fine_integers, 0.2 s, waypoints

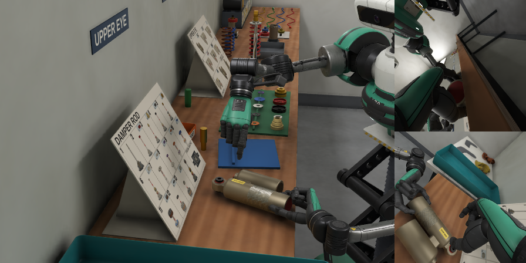R 626 81 156, 1 0 -100, 53 85 0, 32, tips 15 14 124, 15 80 125, 6 43 74, -10 40 66, -21 39 60. L 555 177 30, 60 -80 -6, 80 60 -1, 49, tips 13 -14 124, 23 -78 125, 6 -78 126, -10 -43 56, -22 -42 51. Base. Camera 1161 1252 767, -30 -87 -40, -94 33 0
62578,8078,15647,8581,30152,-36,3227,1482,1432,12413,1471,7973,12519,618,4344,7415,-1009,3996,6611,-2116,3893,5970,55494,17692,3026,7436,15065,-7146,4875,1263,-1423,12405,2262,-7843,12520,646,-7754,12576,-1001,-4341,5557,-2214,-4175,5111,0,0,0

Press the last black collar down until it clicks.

62579,8076,15544,8576,30156,-32,3241,1497,1440,12413,1512,8000,12483,663,4353,7416,-1012,3995,6525,-2086,3897,5983,55873,16918,3018,7527,15124,-7098,3360,1430,-5778,10923,2119,-5498,12030,620,-5805,12001,-1011,-4365,5532,-2177,-4180,5125,8,-4,-1
